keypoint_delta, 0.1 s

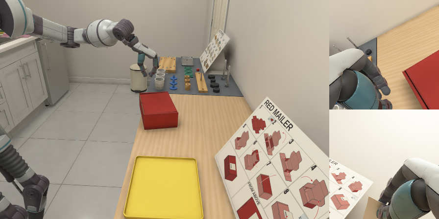R 95 418 196, 81 50 32, 46 -87 19, 0, tips 22 48 153, 29 64 153, 6 63 154. L -78 432 1217, 1 100 -1, -98 1 -19, 10, tips 21 -43 153, 30 -73 154, 6 -73 154. Base. Camera 1460, 1 47 88, 100 -3 0

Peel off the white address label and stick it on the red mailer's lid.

R486503563500499503504491504t501516494i500492497m500495498 L500500500496499500505499502t500500500i500500500m500500500 B500500500
